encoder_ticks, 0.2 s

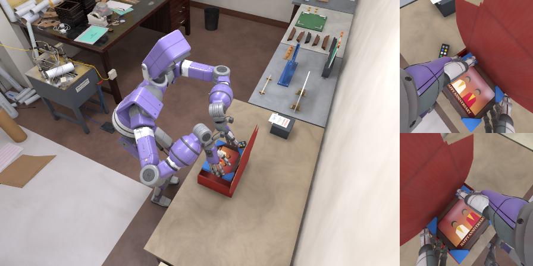R joints 68 58 -27 125 67 -104 141, 473 -224 185, 32 64 -70, 16 -77 -62, 40, tips 69 87 87, 33 137 104, 6 148 108, -21 138 104. L joints 114 2 -85 90 72 -84 159, 484 -187 183, 5 -71 -70, -45 -64 62, 40, tips 69 -88 86, 33 -137 103, 6 -147 109, -22 -139 104. Torso joints 439. Base. Camera 547 -979 1269, -15 62 -77, 97 25 1
2826,2706,1740,3476,2809,865,3657,40,69,87,87,33,137,104,6,148,108,-21,138,104,3350,2070,1086,3072,2862,1093,3861,40,69,-88,86,33,-137,103,6,-147,109,-22,-139,104,439,0,0,2048

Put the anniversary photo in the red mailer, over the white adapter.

2808,2705,1754,3478,2821,900,3656,26,69,87,86,33,140,100,7,129,122,-17,117,119,3339,2062,1093,3072,2859,1119,3864,25,69,-88,87,33,-137,103,8,-128,122,-19,-117,118,439,1,7,2053
